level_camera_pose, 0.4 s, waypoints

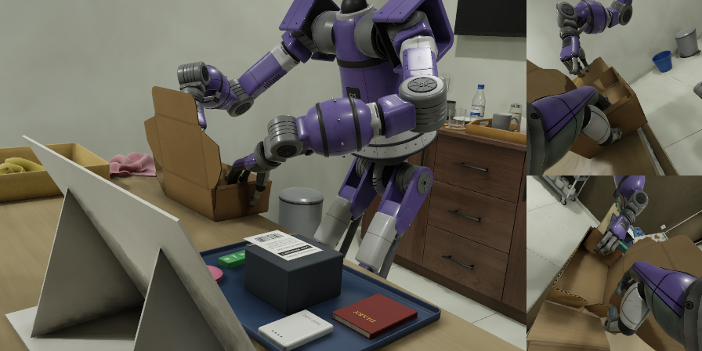R -182 308 1393, -26 96 -12, 37 -2 -93, 14, tips 17 26 107, 17 67 107, 7 43 71, -10 41 63. L -17 378 1235, -10 99 13, 59 17 -79, 28, tips 16 -39 123, 21 -82 125, 4 -82 124, -12 -81 121. Base. Camera 417, 1 25 97, 100 -4 0
R455577598474596488537498407014t500500500i500500500m500500500r500500500 L496595559490599513559517421028t500500500i500500500m500500500r500500500 B500500500

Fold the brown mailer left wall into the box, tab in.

R458576600478597491509493401045t498479516i498521516m499500503r500499503 L496595559490599513559517421014t504465479i499524496m500510499r500504500
